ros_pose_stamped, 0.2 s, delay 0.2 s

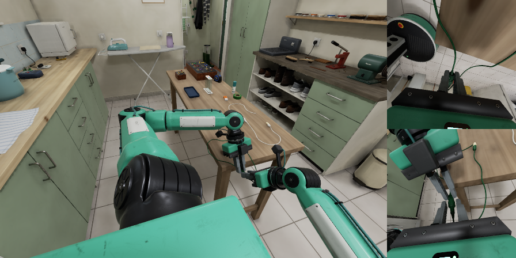R 405 415 36, -23 72 -66, 97 13 -19, 23. L 397 450 31, 8 -44 -89, 98 17 1, 13. Camera 81 88 566, 24 76 -60, 95 -30 0
right_pose: {position: {x: 0.4047, y: 0.4148, z: 0.0358}, orientation: {x: -0.629, y: -0.659, z: -0.198, w: 0.361}}
right_gripper: {position: 0.0233}
left_pose: {position: {x: 0.3965, y: 0.4496, z: 0.0307}, orientation: {x: 0.626, y: 0.745, z: -0.147, w: 0.179}}
left_gripper: {position: 0.0131}

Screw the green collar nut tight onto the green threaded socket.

right_pose: {position: {x: 0.3964, y: 0.4123, z: 0.0338}, orientation: {x: -0.387, y: -0.792, z: -0.458, w: 0.116}}
left_pose: {position: {x: 0.3961, y: 0.4494, z: 0.0311}, orientation: {x: 0.626, y: 0.745, z: -0.146, w: 0.179}}
left_gripper: {position: 0.0000}
